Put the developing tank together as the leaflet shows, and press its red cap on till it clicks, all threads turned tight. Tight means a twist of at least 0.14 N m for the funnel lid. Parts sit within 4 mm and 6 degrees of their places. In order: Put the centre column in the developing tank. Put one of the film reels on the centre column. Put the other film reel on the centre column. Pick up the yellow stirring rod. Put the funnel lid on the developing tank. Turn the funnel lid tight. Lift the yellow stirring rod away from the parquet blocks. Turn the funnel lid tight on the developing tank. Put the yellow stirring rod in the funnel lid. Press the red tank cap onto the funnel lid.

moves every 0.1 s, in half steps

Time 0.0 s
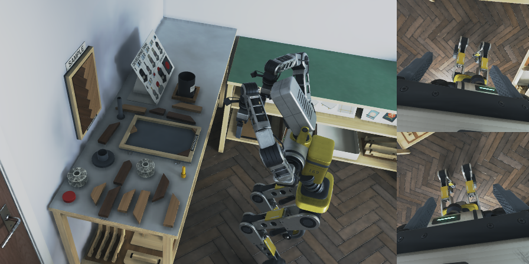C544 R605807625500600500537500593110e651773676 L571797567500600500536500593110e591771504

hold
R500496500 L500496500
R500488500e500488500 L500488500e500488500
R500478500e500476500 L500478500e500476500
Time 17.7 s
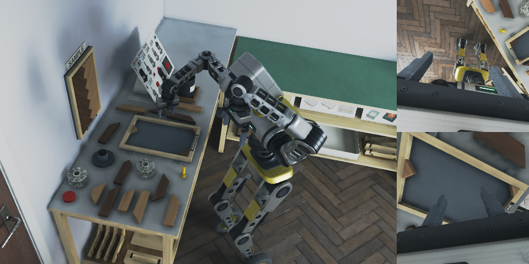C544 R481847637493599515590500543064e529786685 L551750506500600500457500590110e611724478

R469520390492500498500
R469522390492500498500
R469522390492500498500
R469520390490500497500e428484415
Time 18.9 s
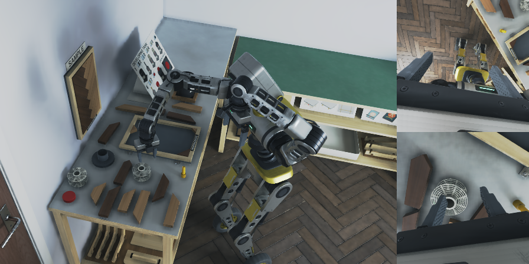C544 R463860570500600501590500543064e493784632 L551750506500600500457500590110e611724478

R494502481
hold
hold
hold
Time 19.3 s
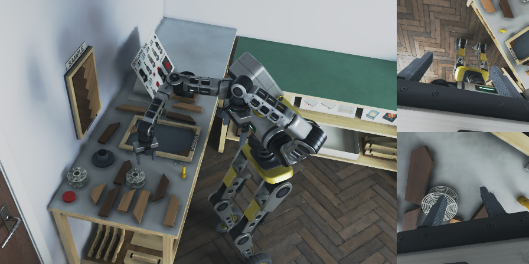C544 R462861568500600500590500543064e492784630 L551750506500600500457500590110e611724478

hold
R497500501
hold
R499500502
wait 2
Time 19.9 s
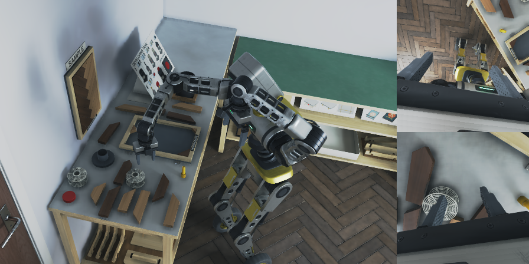C544 R462861568500600500590500543064e492784630 L551750506500600500457500590110e611724478

R486492479
R473484458
R461486438
R455494432
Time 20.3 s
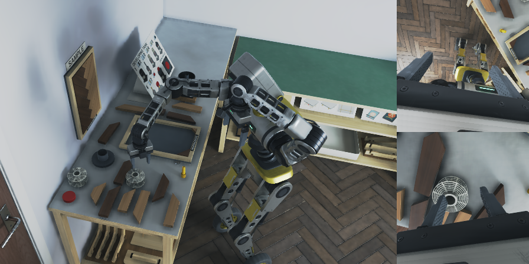C544 R455858558500600500590500543064e492785621 L551750506500600500457500590110e611724478

R461508442
R474518461
R487516482
hold
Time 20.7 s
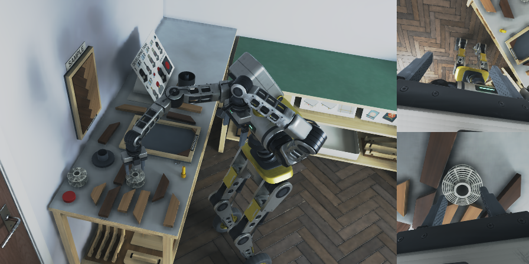C544 R451861551500600500590500543064e493789607 L551750506500600500457500590110e611724478

hold
R500500500500500500500
hold
hold
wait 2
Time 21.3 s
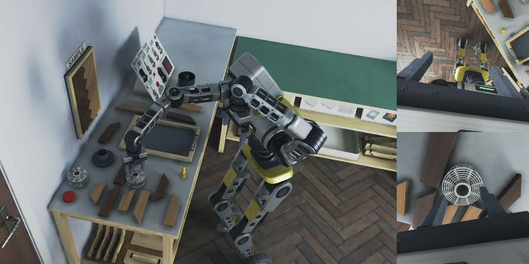C544 R451861551500600500590500543064e493789607 L551750506500600500457500590110e611724478

R499516502500500500490
R497530501500500500489
R500534500
R500528500
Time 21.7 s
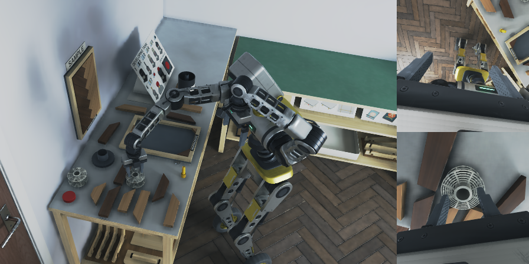C544 R450865551500600500590500543053e493792606 L551750506500600500457500590110e611724478

R500518500
hold
hold
R500500500500500500474
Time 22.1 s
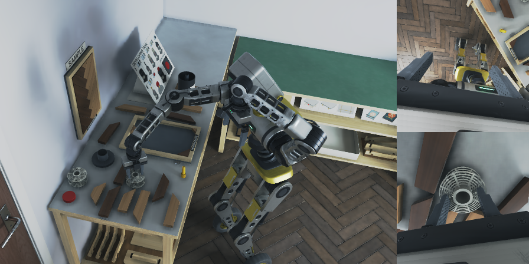C544 R450868551500600500590500543053e493793606 L551750506500600500457500590110e611724478

hold
hold
hold
R500494500
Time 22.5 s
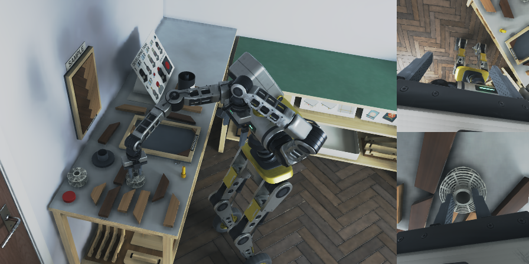C544 R450868551500600500590500543034e493793606 L551750506500600500457500590110e611724478

R500472500
R500444504
R505426525
R511424551e492444569
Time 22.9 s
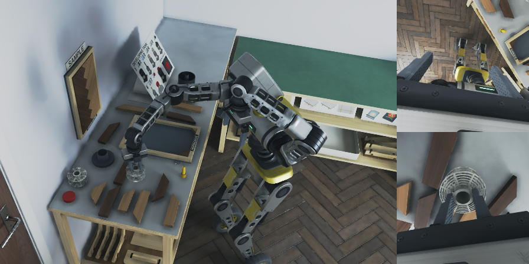C544 R451856555500600500590501543035e492787610 L551750506500600500457500590110e611724478

R514444578
R517468598
R520482606
R520482606
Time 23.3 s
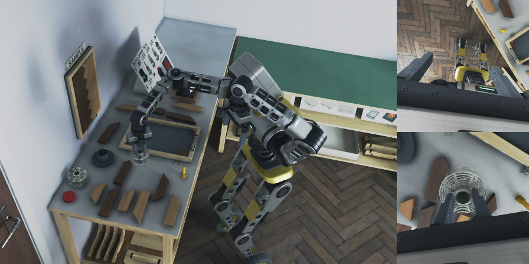C544 R455849575500600499590501543035e493780632 L551750506500600500457500590110e611724478

R520482606
R517482607
R518482605
R520482606
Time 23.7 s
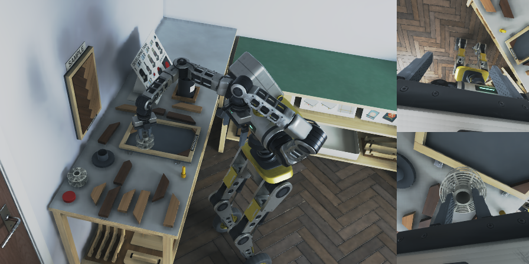C544 R459845597500600500590500543035e500778653 L551750506500600500457500590110e611724478

R520482606
R520482606
R518482605
R518482605
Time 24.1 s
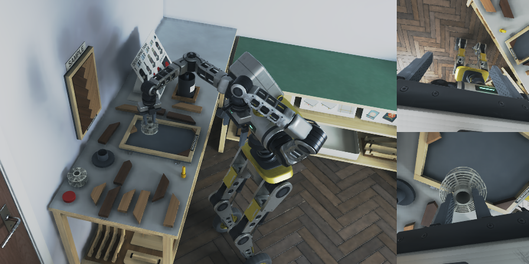C544 R462841620500600500590500543035e511780670 L551750506500600500457500590110e611724478

R519482604
R519482604
R520482606
R518482605
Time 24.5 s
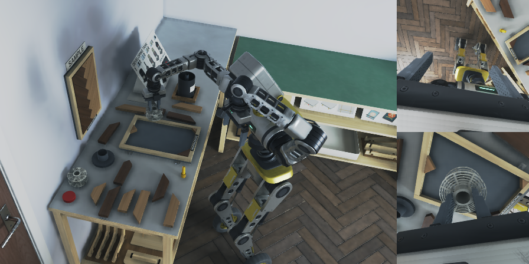C544 R467837643500600499590500543035e525783682 L551750506500600500457500590110e611724478

R518482605
R518482605
R520482606e550524521
R521482605e545526518
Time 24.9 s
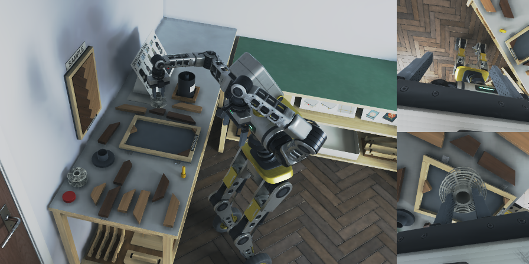C544 R471833665500600499590500543035e537787689 L551750506500600500457500590110e611724478

R519482604e536522513
R518482605e529516509
R518482605
R518482605
